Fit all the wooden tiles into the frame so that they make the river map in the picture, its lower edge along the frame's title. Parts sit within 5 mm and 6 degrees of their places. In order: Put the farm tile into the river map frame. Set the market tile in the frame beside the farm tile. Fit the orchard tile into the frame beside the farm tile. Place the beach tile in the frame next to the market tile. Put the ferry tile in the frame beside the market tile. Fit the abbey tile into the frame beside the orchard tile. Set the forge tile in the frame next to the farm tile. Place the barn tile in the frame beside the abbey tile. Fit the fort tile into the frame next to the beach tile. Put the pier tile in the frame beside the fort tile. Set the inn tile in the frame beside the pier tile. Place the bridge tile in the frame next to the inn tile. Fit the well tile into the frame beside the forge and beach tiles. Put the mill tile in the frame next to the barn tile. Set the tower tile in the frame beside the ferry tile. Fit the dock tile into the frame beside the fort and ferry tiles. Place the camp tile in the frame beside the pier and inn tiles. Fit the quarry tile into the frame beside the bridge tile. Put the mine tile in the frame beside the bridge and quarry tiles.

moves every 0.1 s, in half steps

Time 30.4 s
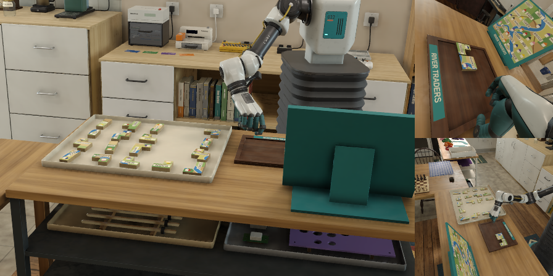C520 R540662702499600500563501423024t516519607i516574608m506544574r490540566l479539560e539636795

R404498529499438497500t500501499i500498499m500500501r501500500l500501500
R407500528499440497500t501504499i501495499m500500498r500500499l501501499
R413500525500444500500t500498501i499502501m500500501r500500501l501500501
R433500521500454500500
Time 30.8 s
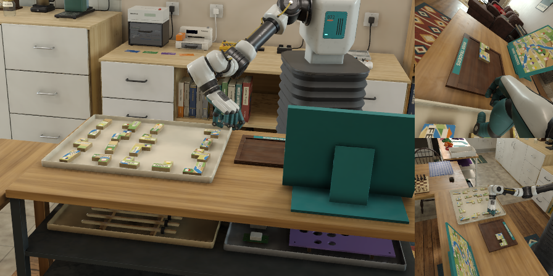C520 R521662707500600500589500454021t516522606i517572607m506544573r490540565l479539559e530623789

R461500514500472500500
R485502508500486500500i500501500
R495500504
hold
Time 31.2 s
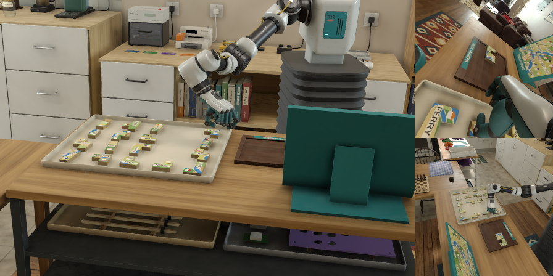C520 R518662709501600500593499463023t516520607i517573607m506544574r490540566l479539560e531619784

hold
hold
hold
B500498500
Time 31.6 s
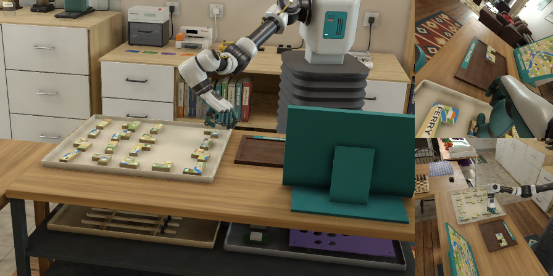C520 R517661709500600500593500463023t516520607i517573607m506544574r490540566l479539560e531619784

B500493501
B499488502
B499484503
B499479503
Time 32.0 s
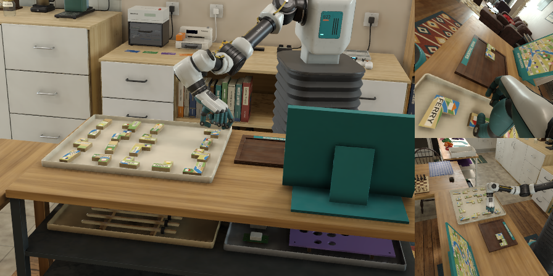C520 R513661708500600500593500463023t516520607i517573607m506544574r490540566l479539560e526619784

B499474503
B499470504
B499466505
B499463506
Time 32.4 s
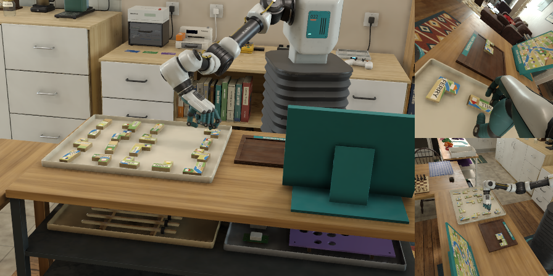C520 R501662706500600500593500464023t516520607i517573607m506544574r490540566l479539560e515619782

B499459506
B498456506
B498454507
B498451508
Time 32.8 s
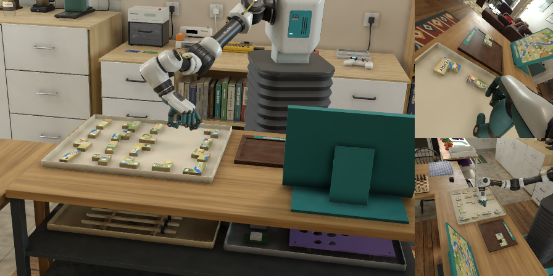C520 R485661703500600500594500466023t516520607i517573607m506544574r490540566l479539560e497619779

B498449508
B498448507
B498446507
B498446508
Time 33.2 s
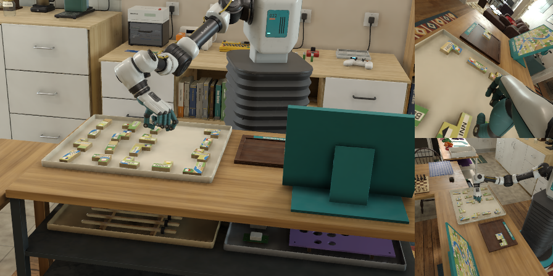C520 R465662699500600500595500469023t516520607i517573607m506544574r490540566l479539560e476619775

B498447508
B498446508
B499447508
B499448508
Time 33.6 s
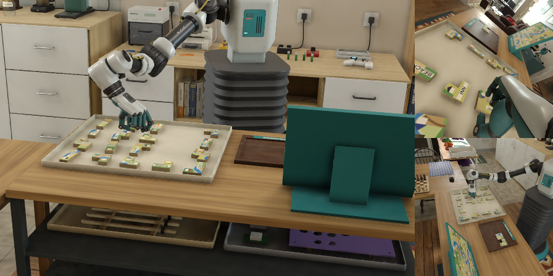C520 R445662694500600500596500471023t516520607i517573607m506544574r490540566l479539560e454619771

B498450507
B498452507
B499455507
B499457506
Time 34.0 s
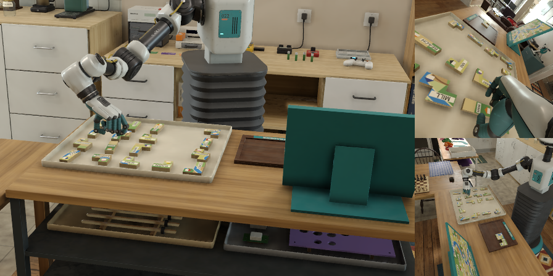C520 R427663688501600500596499473023t516520607i517573607m506544574r490540566l479539560e434620768

B498460506
B498464505
R503498506 B498468504
B498472504
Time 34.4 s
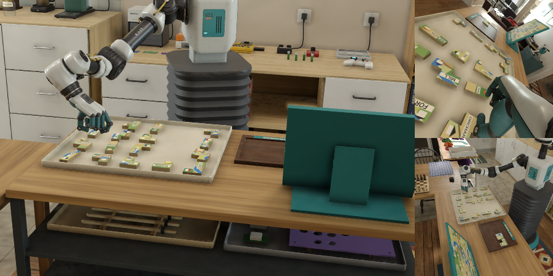C520 R415661687501600499597499474023t516520607i517573607m506544574r490540566l479539560e419620764

B499476504
B500480503
B500485502
B500489502
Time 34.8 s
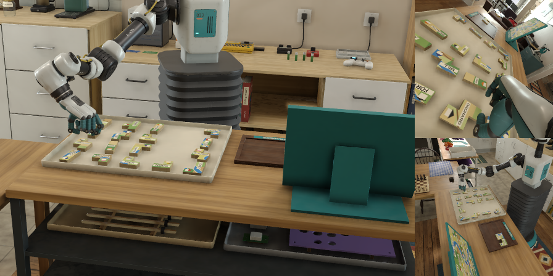C520 R408662684501600500597499475023t516520607i517573607m506544574r490540566l479539560e412620761

hold
hold
hold
hold
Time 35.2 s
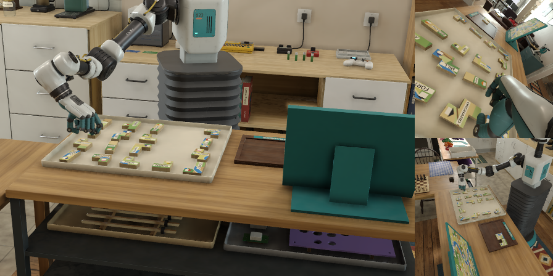C520 R408661684500600500597500475023t516520607i517573607m506544574r490540566l479539560e411620761

R500500500
hold
R503500499
hold
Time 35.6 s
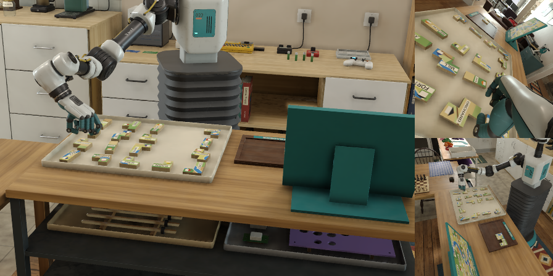C520 R408662684501600500597499475023t516520607i517573607m506544574r490540566l479539560e411620761

hold
hold
R502512501
R500524500
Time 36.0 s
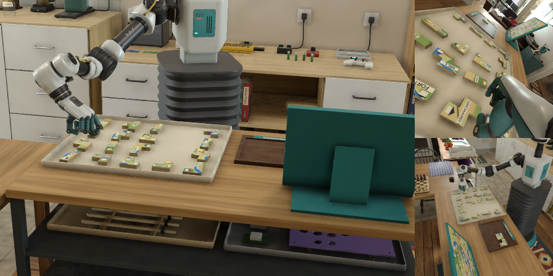C520 R408663684501600500597499475023t516520607i517573607m506544574r490540566l479539560e411620760

R500534500
R500536500502500501500
R502536501
R504530502
